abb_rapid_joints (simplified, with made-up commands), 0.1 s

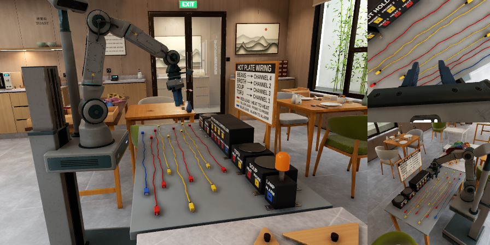R joints -30 5 -15 117 -5 51 39, 462 93 245, 14 -5 -99, -37 -93 0, 40. Torso joints 493. Base. Camera 434 -1094 441, 4 97 -24, 100 -5 -3
MoveAbsJ [-29.6,4.8,-14.8,117.2,-4.5,51.5,39.2], v10, fine, tool0;
g_MoveTo 40.5;
Set_torso [493.0];
Set_base [0.0,0.0,0.0];

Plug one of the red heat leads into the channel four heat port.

MoveAbsJ [-26.7,8.0,-18.1,117.9,-7.6,45.2,44.5], v400, fine, tool0;
g_MoveTo 31.5;
Set_base [-0.1,0.0,0.0];
